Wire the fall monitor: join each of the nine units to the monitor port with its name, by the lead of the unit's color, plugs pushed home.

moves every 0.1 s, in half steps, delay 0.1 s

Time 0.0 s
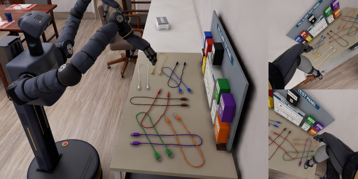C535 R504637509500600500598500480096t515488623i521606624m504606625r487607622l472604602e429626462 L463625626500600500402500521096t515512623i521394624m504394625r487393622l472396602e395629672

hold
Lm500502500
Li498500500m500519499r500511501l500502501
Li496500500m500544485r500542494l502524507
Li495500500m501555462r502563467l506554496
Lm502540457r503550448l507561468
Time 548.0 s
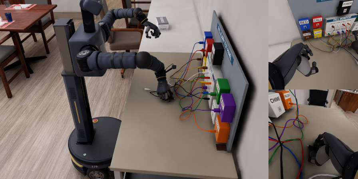C535 R550736559547586482466499406014t517527606i517568608m506544574r490540567l479540559e506651535 L527679668500587450400500501013t517473607i517433607m506457574r490460566l479461559e450658750

Rt501505500i501495500
Ri500495500
Rt500502500i500495500
Rt500501500i501495500
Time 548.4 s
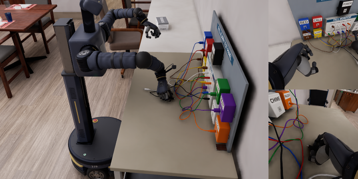C535 R550736559547586483466499406008t518531606i518563608m506544574r490540567l479540559e506651535 L528679668500587450400500501013t517473607i517433607m506457574r490460566l479461559e450658750

Rt500501500i501495500
Rt500503500i501495500
Rt500504500i500495500
Rt500501499i500498499
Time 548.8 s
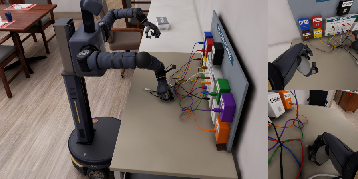C535 R550736559547586482466499406003t518532606i519558608m506544574r490540567l479540559e506651535 L527679668500587450400500501013t517473607i517433607m506457574r490460566l479461559e450658750

Rt500505497i501494496m500500498r500501498l500500499
Rt501509495i502491494m500500497r500500497l500500497
Rt501510496i502490495m500500497r500500497
R500498500m500500497r500500497l501500497
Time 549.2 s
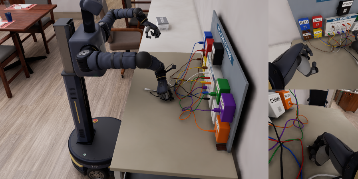C535 R550736559547586483466499406001t518534606i519556608m506544572r490540565l479540558e506651535 L528679668500587450400500501013t517473607i517433607m506457574r490460566l479461559e450658750

R500496500t501509496m500500497r500500497
R500492500m500500497r500500497l501501498
Rm500500497r500500497l500500498
hold
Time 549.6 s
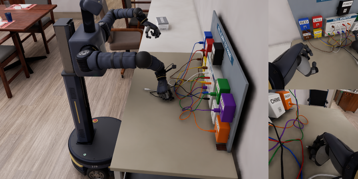C535 R550735559547586482466499406001t517534606i520556608m506544569r490540561l479540555e506651535 L528679668500587450400500501013t517473607i517433607m506457574r490460566l479461559e450658750

Rm500500497r500501497l500500498
hold
R498494499m500500497r500501498l500501498
R498468499
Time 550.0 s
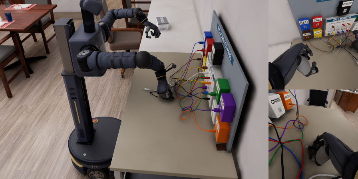C535 R550735559547586482466499406001t517534606i520556608m506544565r490541558l479540552e506651535 L528679668500587450400500501013t517473607i517433607m506457574r490460566l479461559e450658750

R500440500503500500500m500501498r499501499l500501499
R501420498516498495500
R502412497532496491500
R511404498544494488500r500501499
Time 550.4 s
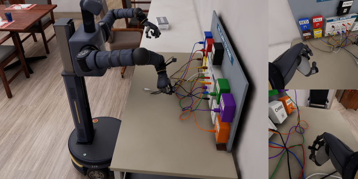C535 R550721559549586490467508406001t517534606i520556608m506545563r490541557l478541551e503643530 L528679668500587450400500501013t517473607i517433607m506457574r490460566l479461559e450658750

R519398504552492487500
R526396515555490486500
R532398524555490486500e448482439
R537404530554490488500e459490454
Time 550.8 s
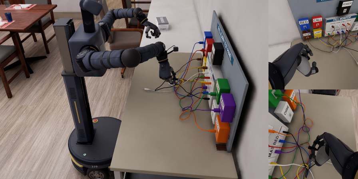C535 R555699563557578526475546415001t517534606i520556608m506545563r490542556l478541551e491635511 L527679668500587450400500501013t517473607i517433607m506457574r490460566l479461559e450658750

R540406533556490489500
R550412530557492490500
R561420525556492492500
R579440514556490492500
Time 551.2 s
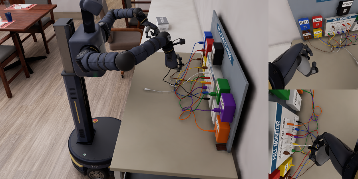C535 R565678571559556558485579440001t517534606i520556608m506545563r490542556l478541551e484635503 L527679668500587450400500501013t517473607i517433607m506457574r490460566l479461559e450658750

R596458502554490491500
R596476492549492494500
R586488489541494496500
R568494489525498496500
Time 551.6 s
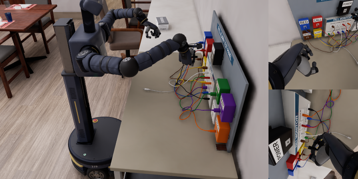C535 R584668572557527578491596473001t517534606i520556608m506545563r490542556l478541551e488644504 L528679668500587450400500501013t517473607i517433607m506457574r490460566l479461559e450658750

R553494492
R534494498
R518496499
R507498498
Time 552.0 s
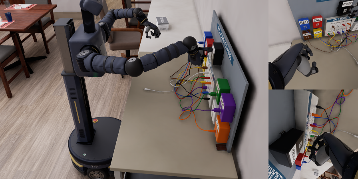C535 R594667571556520580493598481001t517534606i520556608m506545563r490542556l478541551e494648511 L528679668500587450400500501013t517473607i517433607m506457574r490460566l479461559e450658750

hold
R500500500
hold
hold
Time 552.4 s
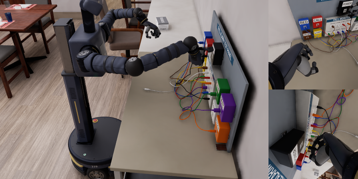C535 R595666570557520580493598480001t517534606i520556608m506545563r490542556l478541551e495648512 L527679668500587450400500501013t517473607i517433607m506457574r490460566l479461559e450658750

hold
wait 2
R510500497499496504500
R515500496500492510500
R517500500
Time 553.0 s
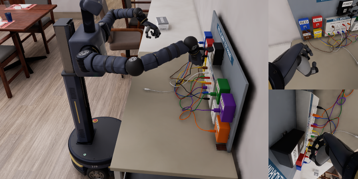C535 R596666570556521580492598480001t517534606i520556608m506545563r490542556l478541551e496647513 L527679668500587450400500501013t517473607i517433607m506457574r490460566l479461559e450658750

R516500499
R512498497
R510498497
R508500499
